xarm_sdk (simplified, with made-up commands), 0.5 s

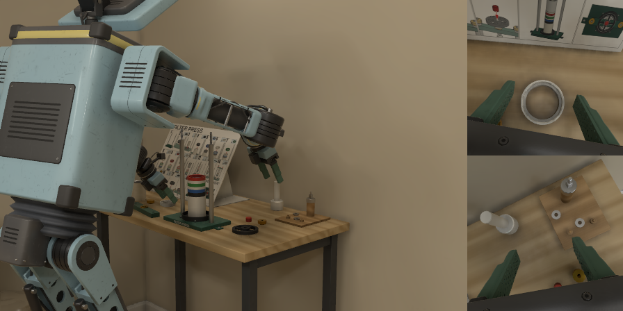R 635 -260 144, 39 -21 -90, -47 -88 0, 72. L 587 154 31, 55 -26 -79, -42 -91 0, 80. Base. Camera -1219 -1277 570, 83 53 -16, 54 -84 0
right.set_servo_cartesian([635.2, -259.6, 144.3, -179.9, -26.0, -28.1])
right.set_gripper_position(558)
left.set_servo_cartesian([587.3, 154.4, 30.7, 179.8, -37.7, -24.6])
left.set_gripper_position(622)
base.move(0.0, 0.0, 0.0)

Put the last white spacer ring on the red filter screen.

right.set_servo_cartesian([635.2, -259.6, 144.4, -179.9, -26.1, -28.1])
left.set_servo_cartesian([586.5, 154.8, 23.9, 179.8, -37.7, -24.9])
base.move(0.1, 0.0, 0.0)
